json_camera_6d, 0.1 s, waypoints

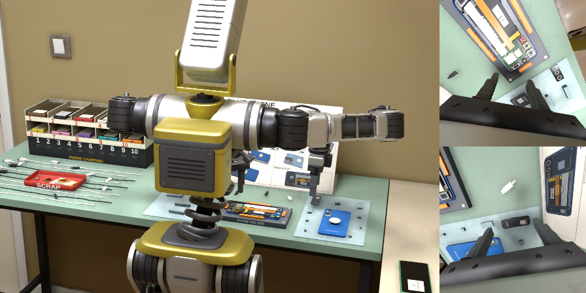R 304 128 2033, -5 94 35, 25 -33 91, 85. L 34 137 1993, -1 94 34, -91 13 -39, 59. Base. Camera 871, 1 -94 -34
{"right": {"position": [0.304, 0.128, 2.033], "rotation": [-0.966, -0.130, 0.222, 0.254, -0.329, 0.910], "gripper": 0.085}, "left": {"position": [0.034, 0.137, 1.993], "rotation": [0.412, 0.315, -0.855, -0.911, 0.130, -0.391], "gripper": 0.059}, "base": [0.000, 0.000, 0.000]}

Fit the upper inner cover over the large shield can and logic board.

{"right": {"position": [0.311, 0.131, 2.038], "rotation": [-0.961, -0.111, 0.252, 0.275, -0.323, 0.906], "gripper": 0.085}, "left": {"position": [-0.010, 0.129, 2.025], "rotation": [-0.001, 0.341, -0.940, -1.000, -0.010, -0.002], "gripper": 0.059}, "base": [0.000, 0.000, 0.000]}
